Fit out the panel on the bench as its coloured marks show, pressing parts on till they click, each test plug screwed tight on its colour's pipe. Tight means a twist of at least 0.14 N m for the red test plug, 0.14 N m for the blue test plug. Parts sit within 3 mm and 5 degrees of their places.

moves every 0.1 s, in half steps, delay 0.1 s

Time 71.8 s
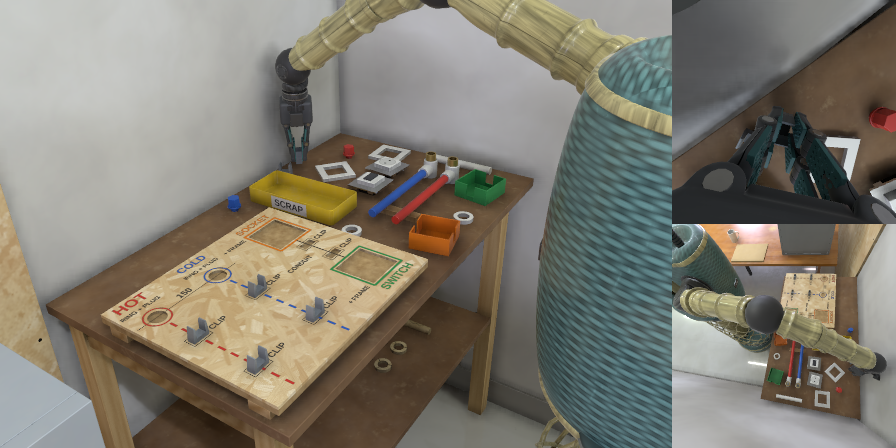C530 R472668645499600508600501507015e548549570

R506422432499512498500e511410460
R506448408499516498500e508412453
R509476395499518498500e497422443
R510492390499520498500e491432438
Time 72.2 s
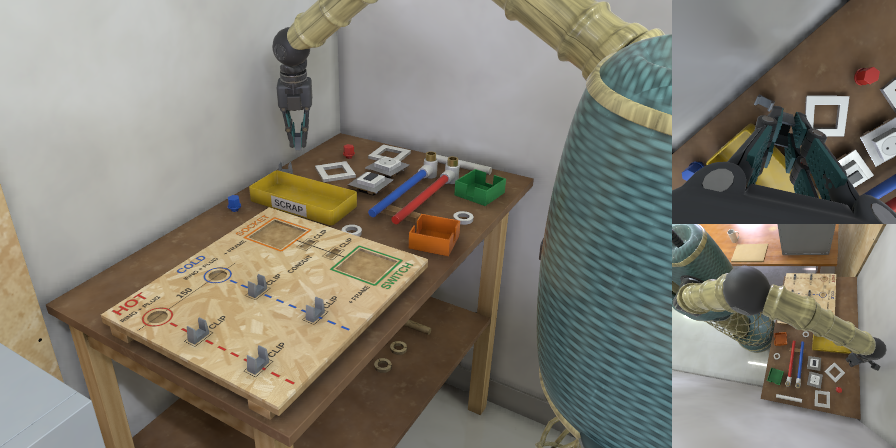C530 R473653626500600509600500496015e550527559

R511500387497520500500e487442436
R510500385497520500500e484448433
R510500385499520498500e483452431
R507500385499520498500e481456428
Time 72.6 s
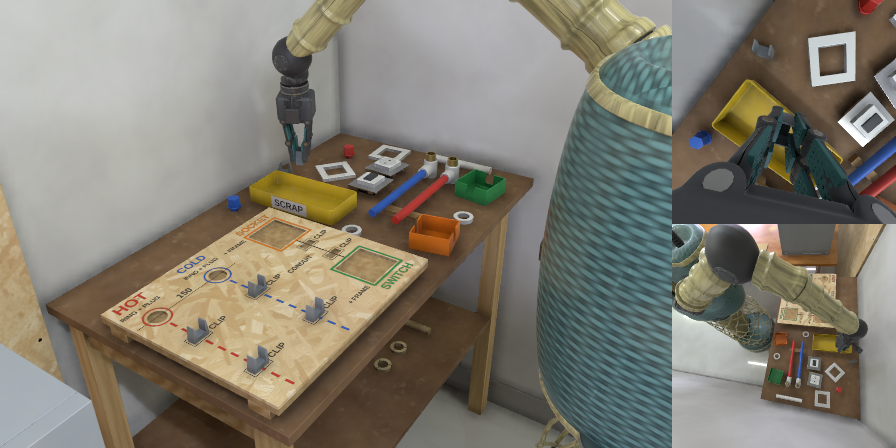C530 R476653605501600508598500482015e548517548

R507500385497518500500
R507500385497518500500
R508500387500520500500
R508500387500520500500
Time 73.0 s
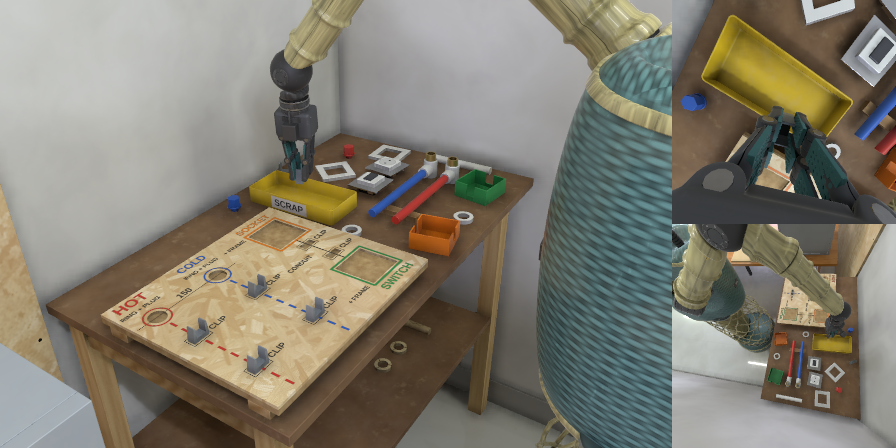C530 R477653580503600507595500469015e544508532

R508500387497520500500
R508500387497520500500
R509500388499518498500
R509504388499518498500e490482424
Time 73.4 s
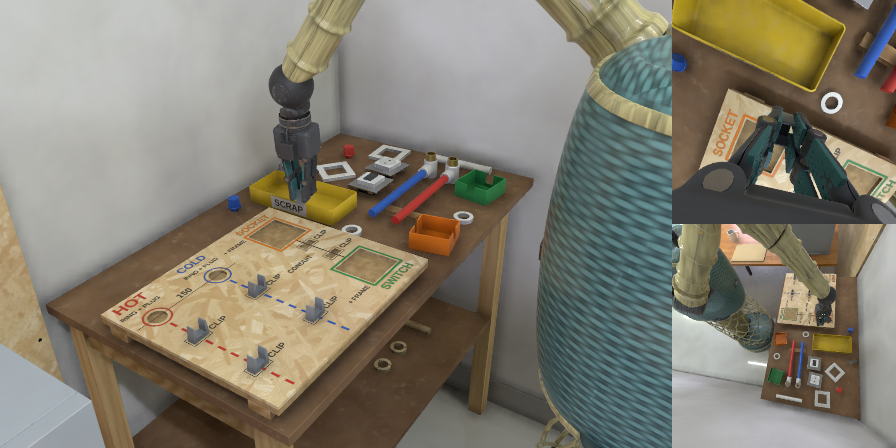C530 R480653556504600507589500455015e540502513

R508518394499518498500e487492433
R508534407497516500500
R503540442498510501500
R500538473500504500500
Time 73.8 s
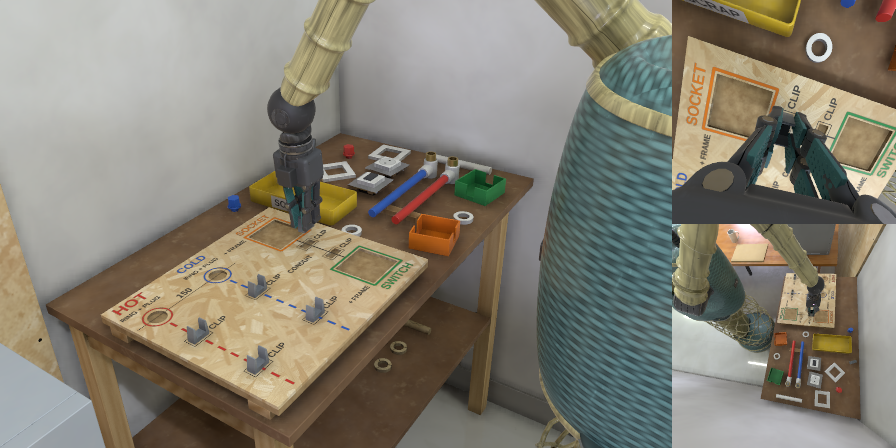C530 R481658535505600506583499444015e537500497

R501524492500502500500
hold
hold
hold
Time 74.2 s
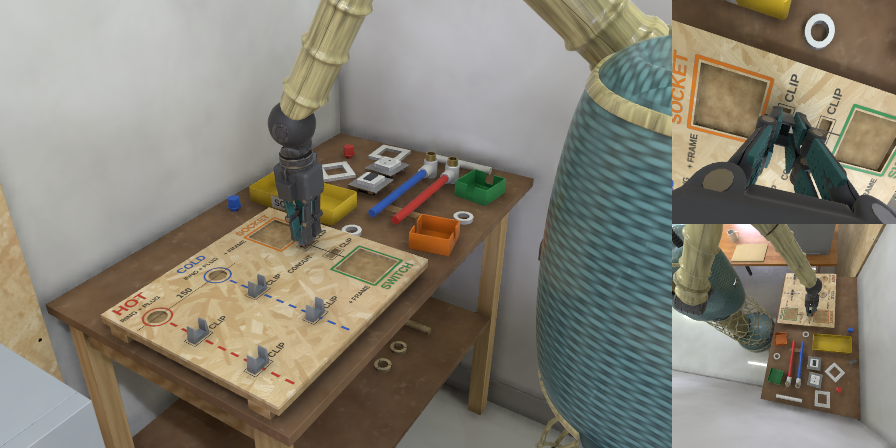C530 R482662533505600506582499443015e534503496

hold
hold
R500500503
hold
hold
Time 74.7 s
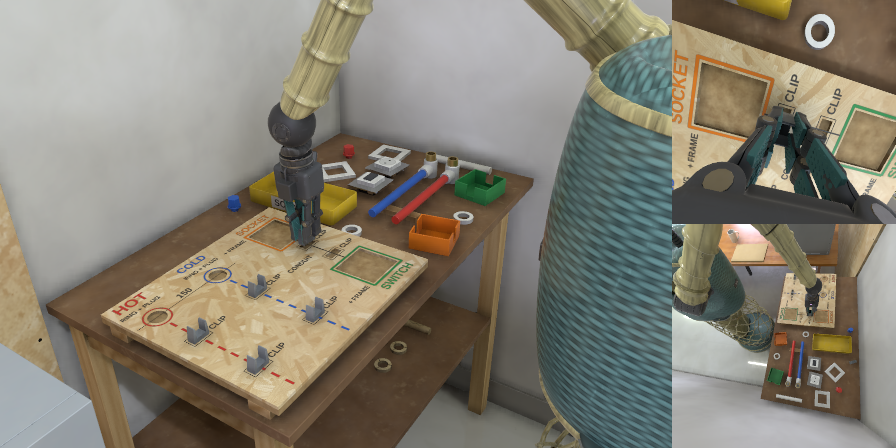C530 R481662533505600506582499443015e534503496

hold
hold
R500500503
R499502506
R499504506
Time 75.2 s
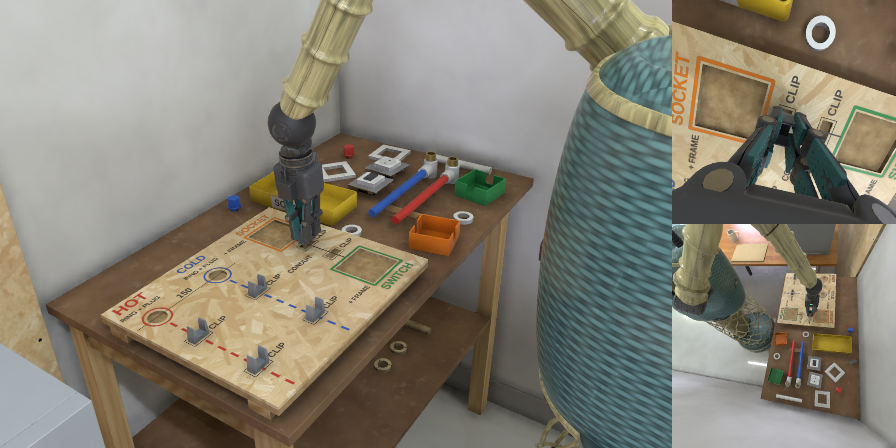C530 R481662534505600506582499443015e534503496

R501506502502500499500
R500510500
R499514498
R500518500
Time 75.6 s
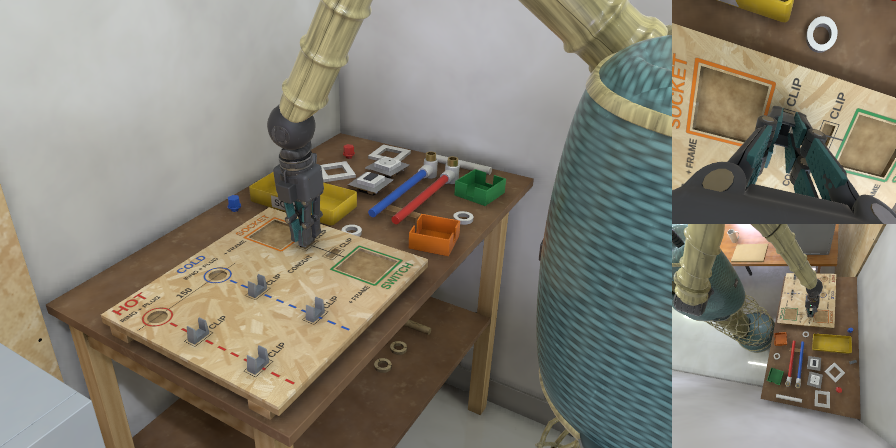C530 R481664534506600507582499443015e532505496

R500520500
R500528500
R500534500
R498540501
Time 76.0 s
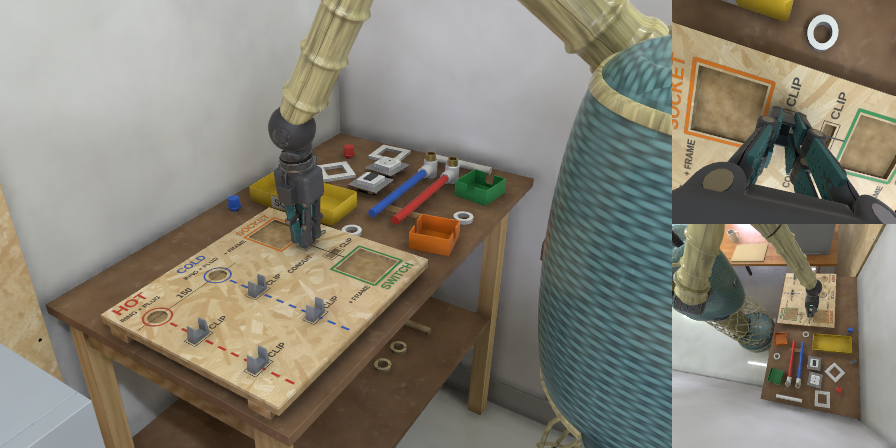C530 R482665534505600507582500443015e532505496

R498546501
R498538501
hold
hold
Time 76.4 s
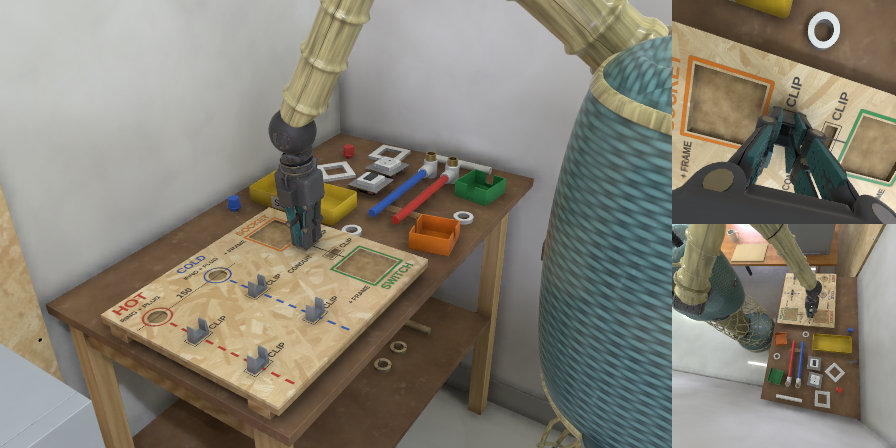C530 R482666534505600507582500443015e531506497

R498524501
R500510500
R500502500
R500496500
hold
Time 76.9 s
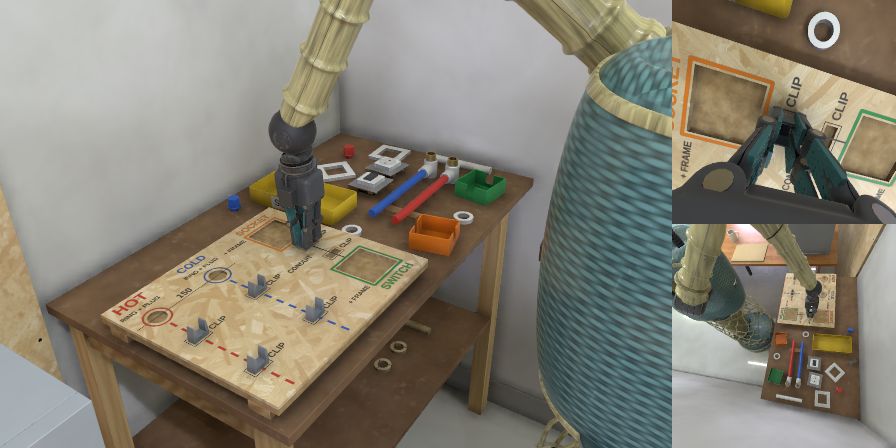C530 R482666534505600507582499443015e532505496

R500494500
hold
hold
R500494500500500500513
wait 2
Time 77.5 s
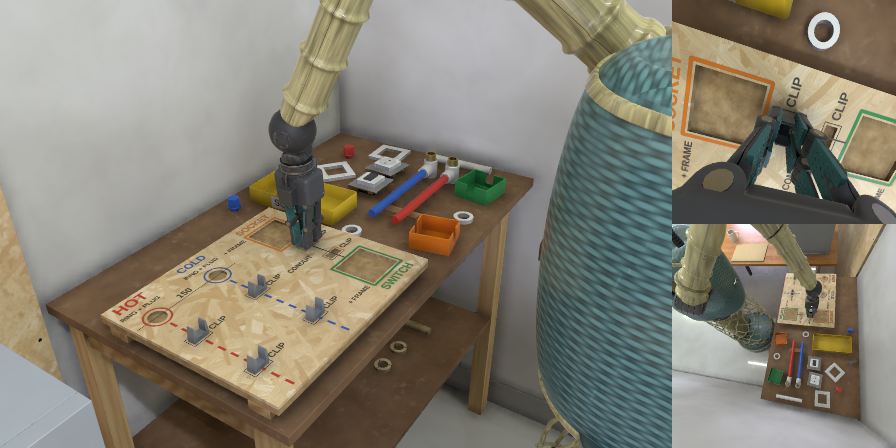C530 R482665534505600507582500443028e532505496

hold
R500492500
R500470500500498500500
R498444511500492500500
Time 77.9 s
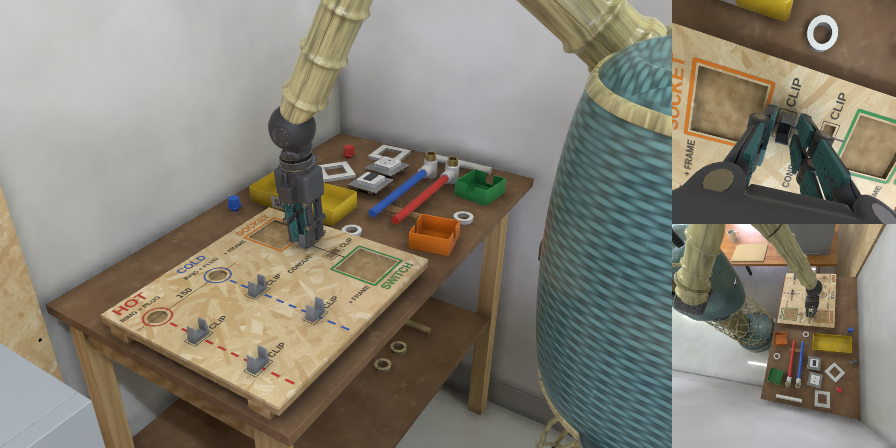C530 R482664534505600507582499443028e533504496

R495426528498484501500e547458521
R492434545498476501506e547464545
R493460559498468501500e535482561
R490484566498464501500
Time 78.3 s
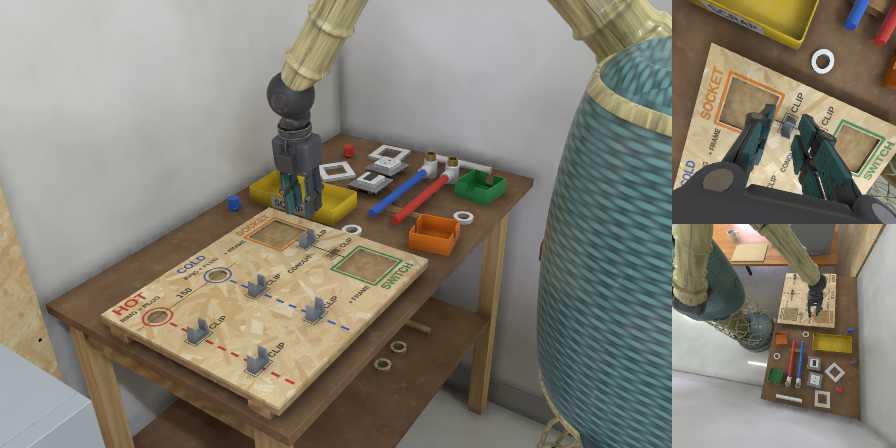C530 R480650541503600507590500456034e541497500

R489496564498464501500
R489500564498462501500
R489500564498462501500
R489500564501464502500
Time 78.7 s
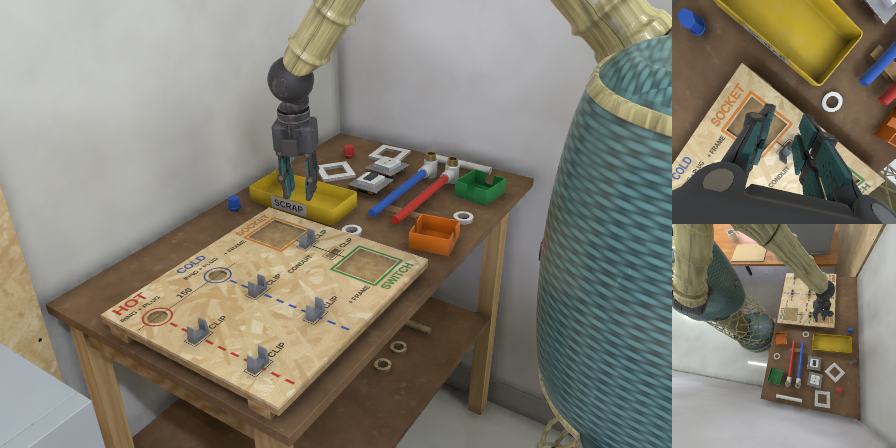C530 R478649555501600505598500483034e546498516

R490500566501464502500
R489500564501462502500
R490500566500462503500
R489500564500464503500
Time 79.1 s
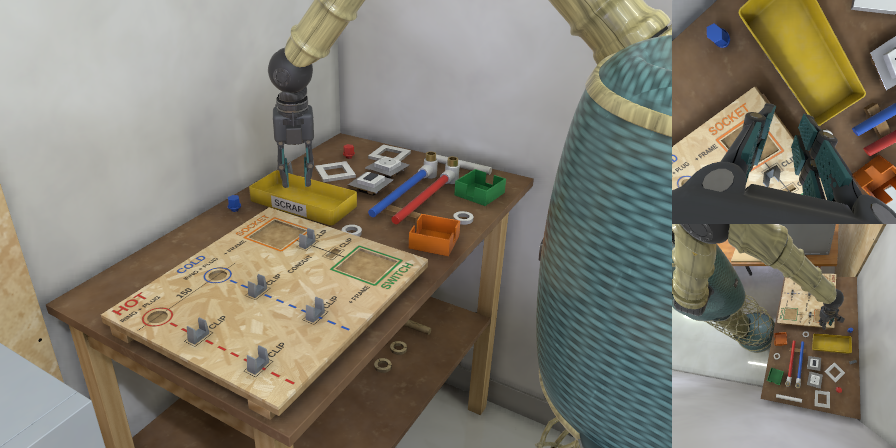C530 R475649569498600505599502511034e550502530

R489498564502464503500e528524568
R489500564502464503500
R489500564502464503500
R489500564502462503500
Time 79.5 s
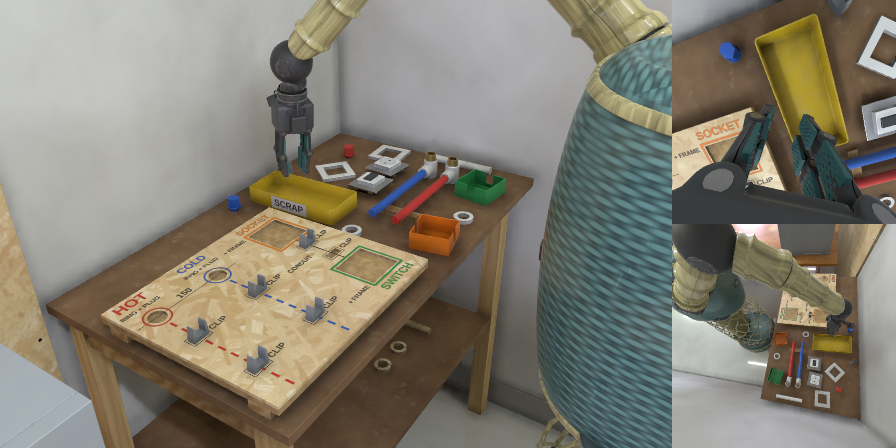C530 R473649584494600504593504537034e556507546

R491500563501462502500
R489500564504464502500
R489500564504464502500
R488500562502464503500
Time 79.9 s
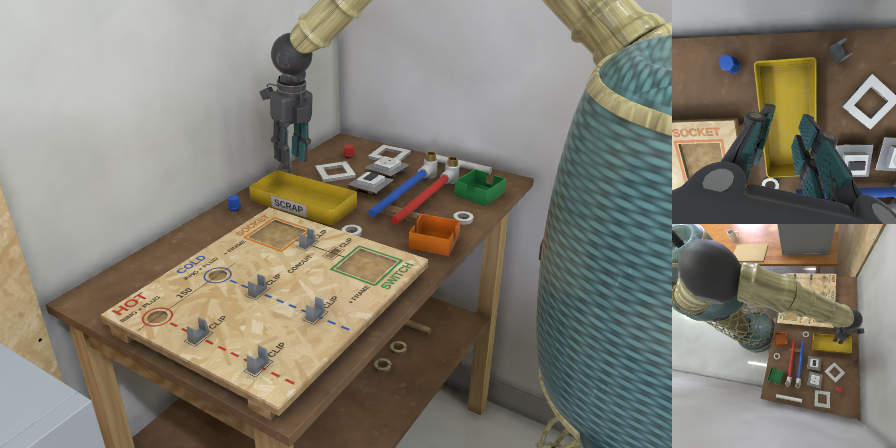C530 R470649598492600504579504562034e561514558

R489500564502464503500
R489500564505462504500
R491500563505462504500
R489498561504464502500
